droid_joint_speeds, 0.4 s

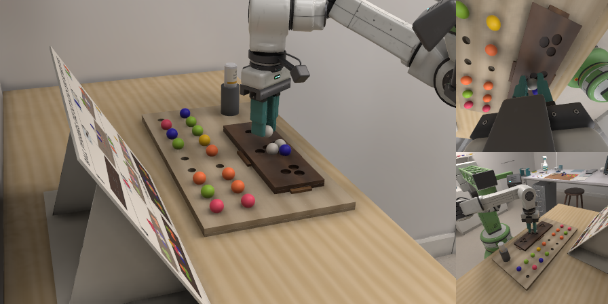R joints 44 109 -76 119 113 -92 124, 772 82 72, 0 0 -100, -73 -68 0, 23. Torso joints 196. Camera 954 1120 532, -10 -89 -44, -99 10 1

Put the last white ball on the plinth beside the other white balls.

[0.01, -0.01, -0.01, 0.02, -0.02, 0.01, 0.01, 0.79, 0.000]
